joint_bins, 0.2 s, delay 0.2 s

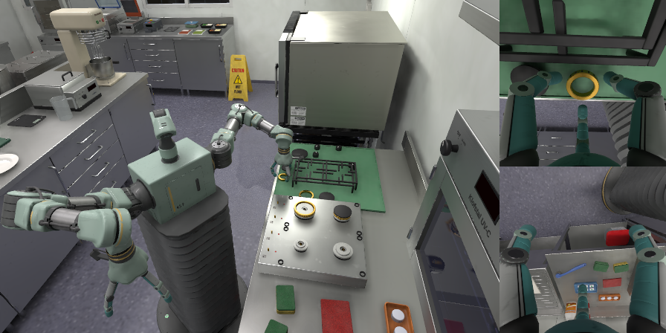R joints -23 134 39 96 -87 114 83, 416 -345 353, 0 0 -100, 0 100 0, 142, tips 0 -82 147, 71 41 147, -71 41 147. L joints 88 130 -100 125 -124 96 -57, 98 570 32, 0 0 -100, 92 -39 0, 71, tips 0 44 146, 38 -22 147, -37 -21 147. Torso joints 393. Base. Camera 969 -428 1080, -60 53 -60, 68 73 -5

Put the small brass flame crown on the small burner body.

128 128 128 128 128 128 128 255 128 128 128 128 128 128 128 128 128 128 128 128 128 128 128 128 128 128 128 128 128 128 128 128 128 128 128 128 128 128
